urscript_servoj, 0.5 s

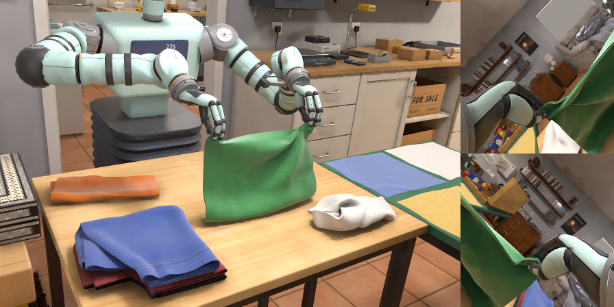R joints 86 53 -66 105 50 -76 96, 642 -82 995, 44 8 -89, 88 15 45, 0, tips 14 35 103, 19 49 105, 3 47 104. L joints 52 38 -16 108 49 -87 57, 641 180 995, 45 -8 -89, -88 14 -45, 2, tips 13 -34 103, 18 -50 105, 3 -49 105. Torso joints 192. Base. Camera 1412 -520 1311, -79 49 -37, 51 86 6
servoj([1.5024, 0.9194, -1.1589, 1.8342, 0.8645, -1.3214, 1.6720]) # right
rq_move(255) # right
set_thumb([0.014, 0.035, 0.103]) # right
set_index([0.019, 0.049, 0.105]) # right
set_middle([0.003, 0.047, 0.104]) # right
servoj([0.9154, 0.6627, -0.2775, 1.8856, 0.8550, -1.5222, 0.9890]) # left
rq_move(247) # left
set_thumb([0.013, -0.034, 0.103]) # left
set_index([0.018, -0.050, 0.105]) # left
set_middle([0.003, -0.049, 0.105]) # left
set_torso([0.192])
set_base([0.000, 0.000, 0.0000])

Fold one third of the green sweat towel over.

servoj([1.4314, 0.9401, -1.1651, 1.9781, 0.8382, -1.4274, 1.7752]) # right
set_thumb([0.014, 0.047, 0.098]) # right
set_index([0.017, 0.039, 0.101]) # right
set_middle([0.004, 0.046, 0.103]) # right
servoj([0.7995, 0.6691, -0.2812, 2.0256, 0.8349, -1.5736, 1.0471]) # left
rq_move(255) # left
set_thumb([0.015, -0.045, 0.099]) # left
set_index([0.017, -0.039, 0.101]) # left
set_middle([0.004, -0.044, 0.103]) # left
